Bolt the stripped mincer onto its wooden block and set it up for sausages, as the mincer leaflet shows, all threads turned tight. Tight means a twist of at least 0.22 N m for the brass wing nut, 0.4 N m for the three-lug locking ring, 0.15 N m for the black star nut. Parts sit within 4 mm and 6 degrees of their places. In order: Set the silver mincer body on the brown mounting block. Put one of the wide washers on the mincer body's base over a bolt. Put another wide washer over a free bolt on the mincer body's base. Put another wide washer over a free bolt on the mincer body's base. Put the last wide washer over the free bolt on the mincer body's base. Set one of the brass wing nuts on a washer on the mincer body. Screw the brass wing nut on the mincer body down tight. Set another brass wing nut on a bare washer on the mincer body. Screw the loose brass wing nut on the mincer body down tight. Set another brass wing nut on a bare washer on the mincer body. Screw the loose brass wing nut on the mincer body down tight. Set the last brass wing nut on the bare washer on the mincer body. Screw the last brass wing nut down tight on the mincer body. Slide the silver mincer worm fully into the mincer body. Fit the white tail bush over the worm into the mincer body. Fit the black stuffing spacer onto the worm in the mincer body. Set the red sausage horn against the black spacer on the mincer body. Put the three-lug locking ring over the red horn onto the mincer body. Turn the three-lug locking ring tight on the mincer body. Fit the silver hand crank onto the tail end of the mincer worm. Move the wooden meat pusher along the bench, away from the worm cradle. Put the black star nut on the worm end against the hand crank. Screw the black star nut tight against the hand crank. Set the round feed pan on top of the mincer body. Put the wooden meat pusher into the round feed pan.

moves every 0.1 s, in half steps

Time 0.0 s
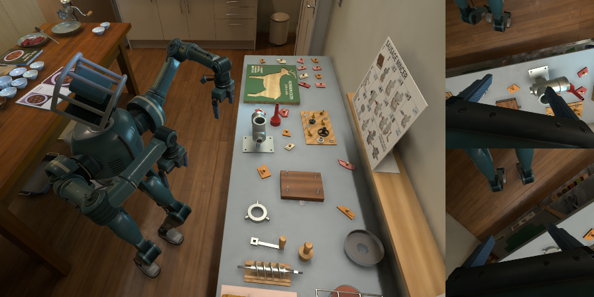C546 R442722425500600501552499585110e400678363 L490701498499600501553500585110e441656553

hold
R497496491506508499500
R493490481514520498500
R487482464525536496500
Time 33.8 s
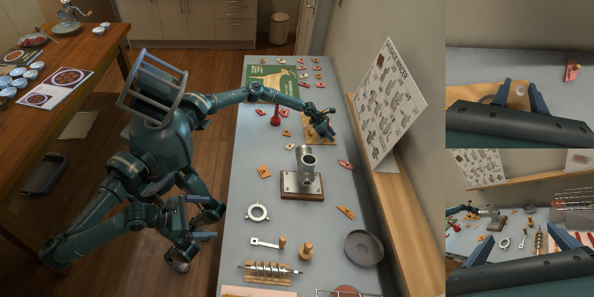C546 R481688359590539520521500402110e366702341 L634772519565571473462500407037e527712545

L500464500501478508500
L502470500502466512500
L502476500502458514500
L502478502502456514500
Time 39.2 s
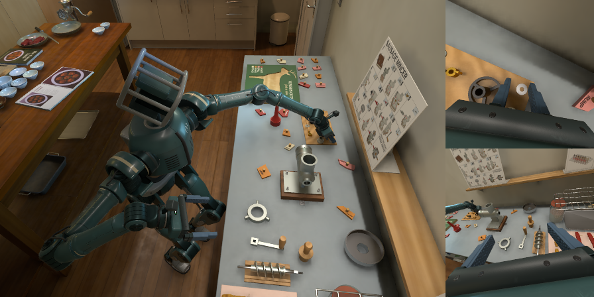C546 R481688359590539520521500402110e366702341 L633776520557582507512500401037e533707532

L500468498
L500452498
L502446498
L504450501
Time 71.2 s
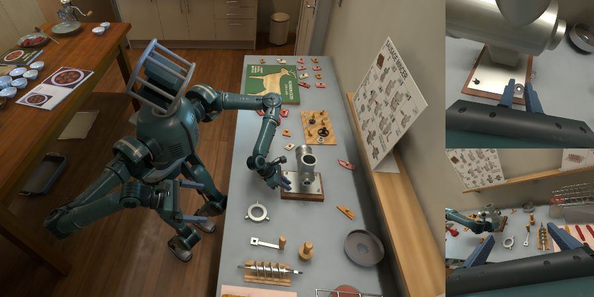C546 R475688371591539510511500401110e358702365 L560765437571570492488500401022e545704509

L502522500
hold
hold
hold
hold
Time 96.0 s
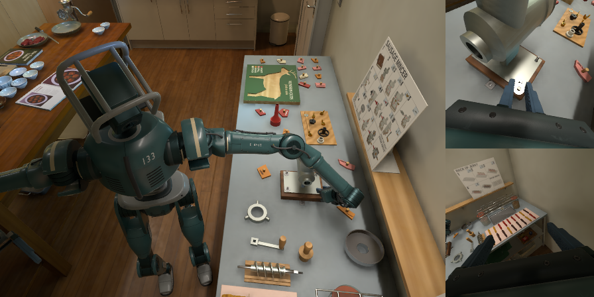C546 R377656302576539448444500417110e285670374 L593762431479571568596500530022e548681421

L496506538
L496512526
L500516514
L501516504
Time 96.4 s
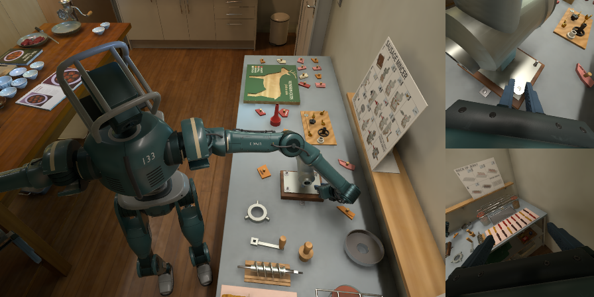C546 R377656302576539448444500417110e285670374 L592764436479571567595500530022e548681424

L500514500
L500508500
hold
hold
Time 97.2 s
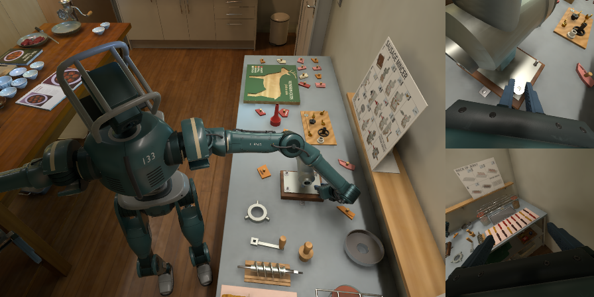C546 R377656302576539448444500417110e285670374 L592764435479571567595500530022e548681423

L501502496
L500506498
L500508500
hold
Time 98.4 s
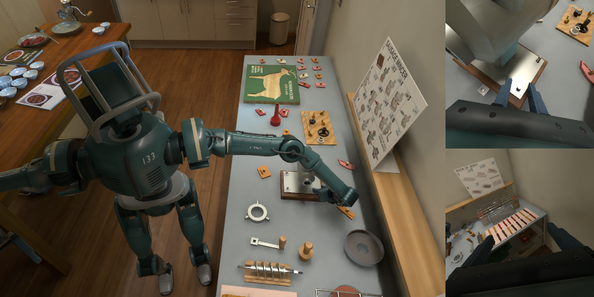C546 R377656302576539448444500417110e285670374 L592768435479571567595500530033e548684421

hold
hold
hold
L503478492500504500500
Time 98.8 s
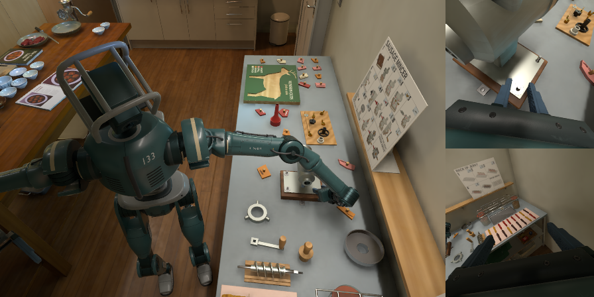C546 R377656302576539448444500417110e285670374 L592768435479571568596500529033e548684420

L506458485500510500500
L513458480500526500500
L520468477502542500500
L522478475502554502500
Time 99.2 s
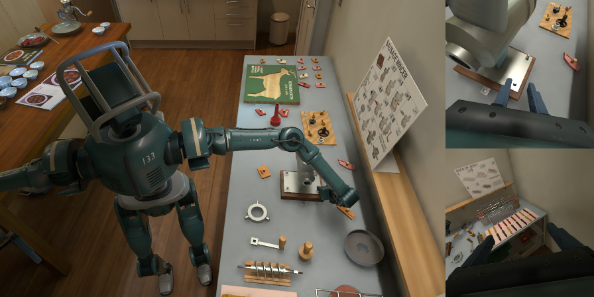C546 R377656302576539448444500417110e285670374 L596760430495570571600500507033e548679426

L518484474501556504500
L512486475505556509500
L503486478508554515500
L493488481513550522500
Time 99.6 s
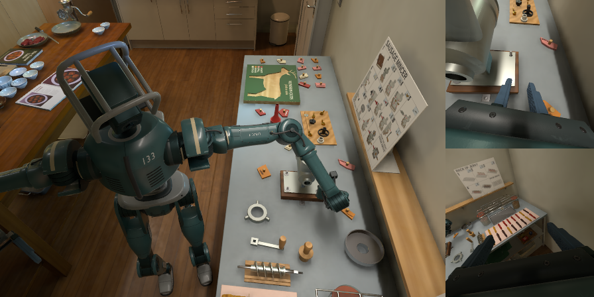C546 R377656302576539448444500417110e285670374 L597757425518568571594509467033e547676433

L486488484518546527500
L482488483520544529500
L480490485520542531500
L478490485522542532500
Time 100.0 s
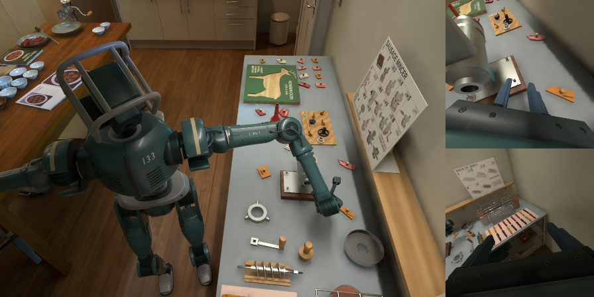C546 R377656302576539448444500417110e285670374 L593754422527563573574535442033e547676434

L478490485522542532500
L478490483522542532500
L480490485522542532500
L480490483522542532500
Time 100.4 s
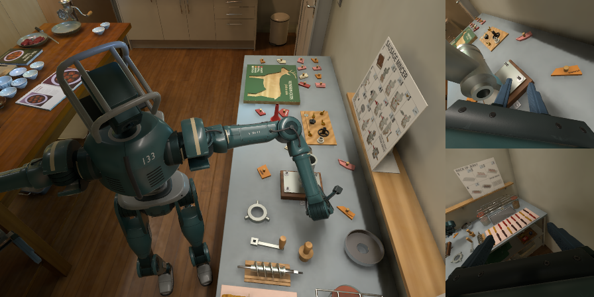C546 R377656302576539448444500417110e285670374 L589752418536559572542559431033e547676435

L480490483520540531500
L478490483520542531500
L478490485522542532500
L478490483522542532500
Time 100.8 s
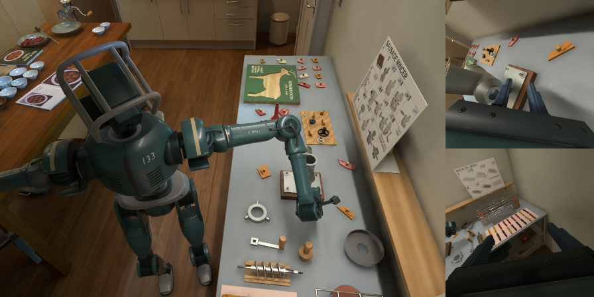C546 R377656302576539448444500417110e285670374 L584750415545557569505575434033e547675437

L481492481522542532500
L481492481522542532500
L478492483522542532500
L478492483520542531500e496500514
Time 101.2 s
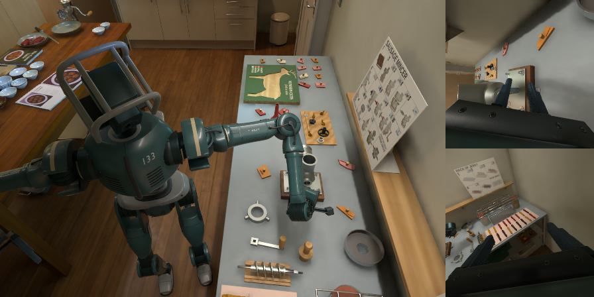C546 R377656302576539448444500417110e285670374 L580748410552558562468581451033e546674438

L479492481520542531500e496502514
L479492481522542532500e496500512
L479492481521542533500e497498510
L477492480521542533500e497496510
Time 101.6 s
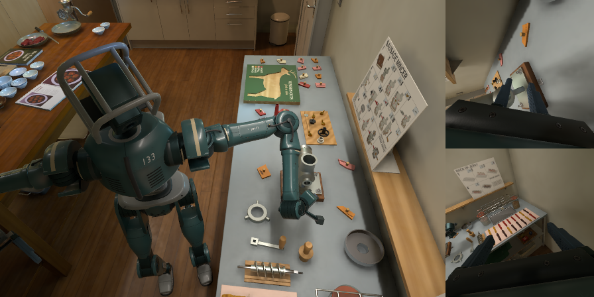C546 R377656302576539448444500417110e285670373 L575746406556562554438575478033e546674441

L477492480520542531500e497498510
L477492480522542532500e497498510
L476494482522542532500e498498512
L476496484522542532500e498496512
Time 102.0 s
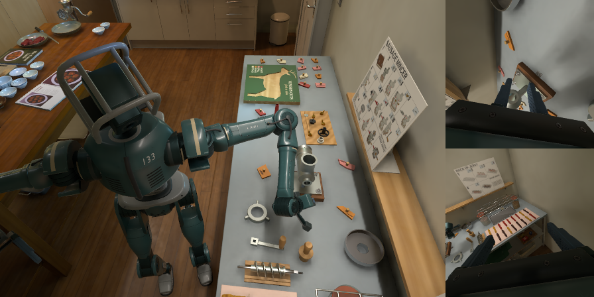C546 R377656302576539448444500417110e285670374 L570745402557568547421560511033e545674443

L478496485522542532500e499496510
L478498487522542530500e499496508
L477502491524542530500e499498508
L479504495524542530500e497500508
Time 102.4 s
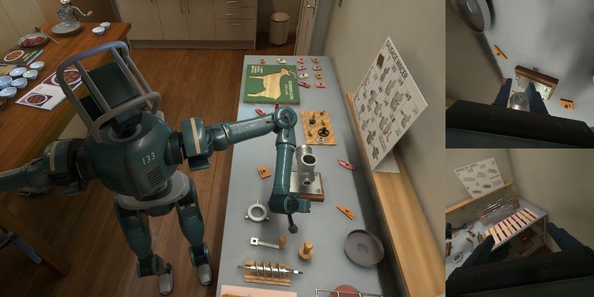C546 R377656302576539448444500417110e285670374 L565745400555573541419537545033e545673445

L478504497524542530500
L480504497524542528500
L480506497526542528500
L478506497526542528500
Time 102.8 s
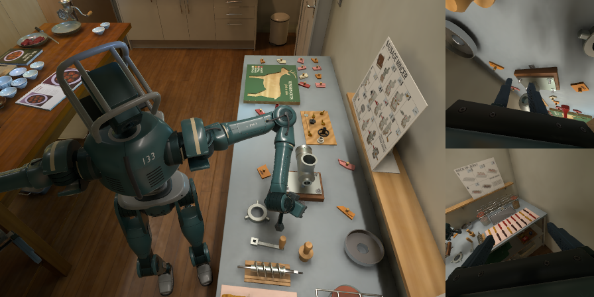C546 R377656302576539448444500417110e285670374 L561746399552577538432510573033e544672446

L478506497524542528500
L478504499524542530500
L478504499524544530500
L478506499524544528500
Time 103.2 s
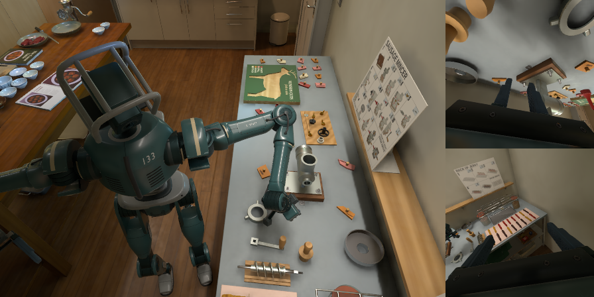C546 R377656302576539448444500417110e285670374 L556747399547581536460483590033e544672446

L478506499526542528500
L478504497526542528500
L478504499524542528500
L478504499524542528500
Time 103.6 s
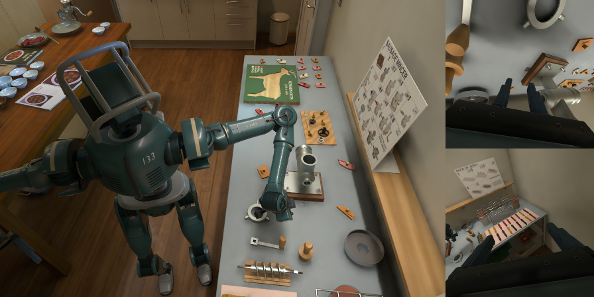C546 R377656302576539448444500417110e285670374 L551748399542583537495462592033e544671445

L480504499524542528500
L480504499526542530500
L478504501526542530500
L478504501524542528500
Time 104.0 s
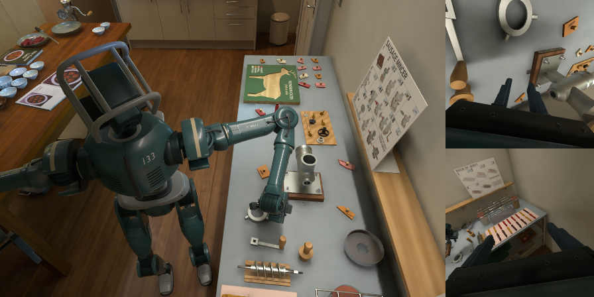C546 R377656302576539448444500417110e285670374 L547748399536584540532448579033e545672443

L478504499524544528500
L478504499524542528500
L480504499524540528500
L482504499524538526500
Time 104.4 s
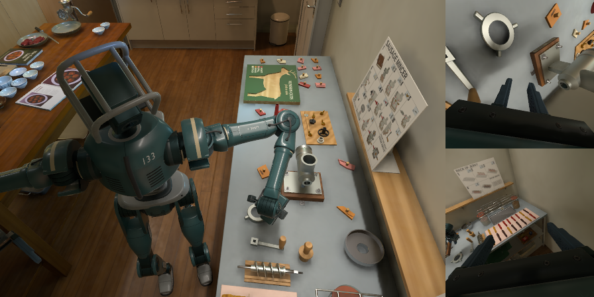C546 R377656302576539448444500417110e285670374 L542749398532583545564446555033e546673439

L484502502521534523500
L488502500515526518500
L490500501510518512500
L494500499505510505500
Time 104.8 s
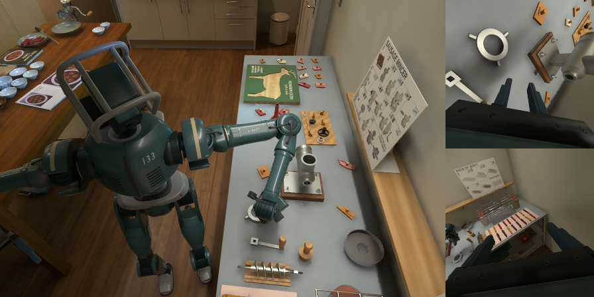C546 R377656302576539448444500417110e285670374 L540750399531582548578449537033e547674437

L498500500
hold
hold
B496501502
B487505506
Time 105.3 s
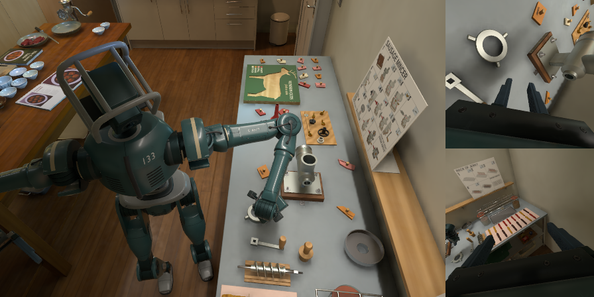C546 R378656303576539449444500417110e285670374 L540750400531582548578449536033e547674437

B473511511
B460516516
B450520521
B444521523
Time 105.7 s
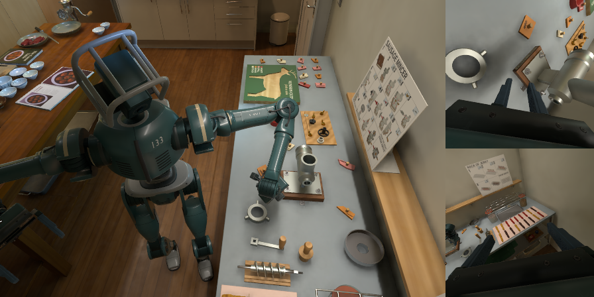C546 R387656320579539453448500414110e290670384 L544750425528582550576449540033e549674459

B444521523
B449520521
B457517518
B467512514
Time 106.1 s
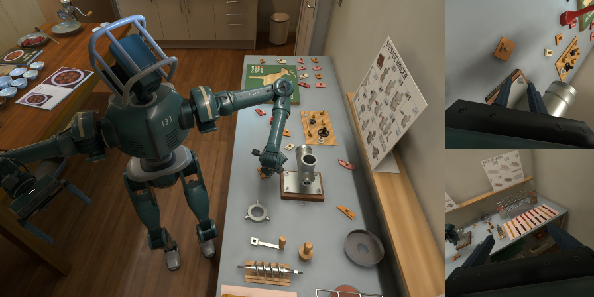C546 R397656342581539457453500412110e296670400 L547750455525582551574449545033e550674491

B482507508
B492504504
B490506505
B478512510
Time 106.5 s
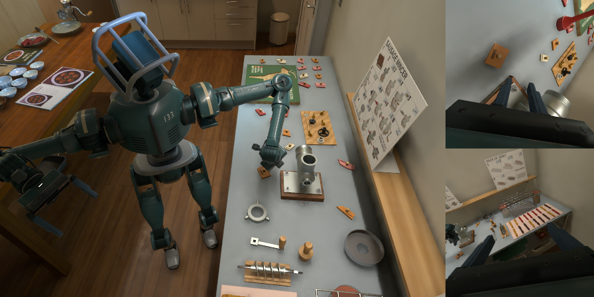C546 R400657346582540459455501411110e298670405 L548750463525582552573449546033e550674501

B464520515
B453525519
B448528522
B447529523
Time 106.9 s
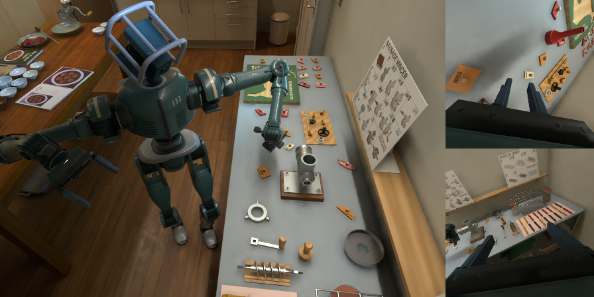C546 R410656368584539464460500408110e305670419 L551750493522582553570449550033e551674528

B451527521
B457523518
B468517513
B481510508
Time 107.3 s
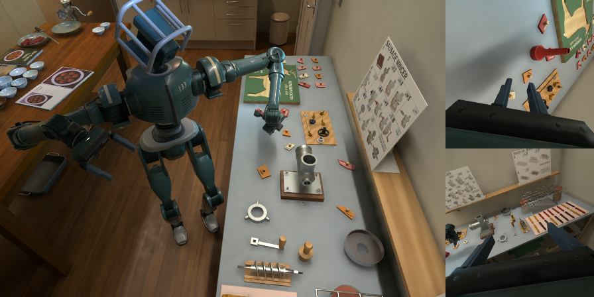C546 R418656388586539468465500406110e311670433 L553750519519582553567450554033e551674556

hold
hold
hold
hold
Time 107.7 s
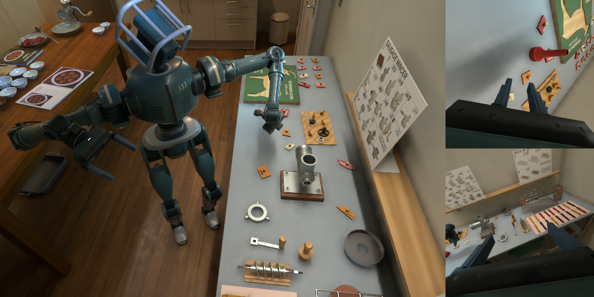C546 R418656387586539468465500406110e312670434 L553750519519582554567449554033e551674558

hold
hold
hold
L498498502499490494504
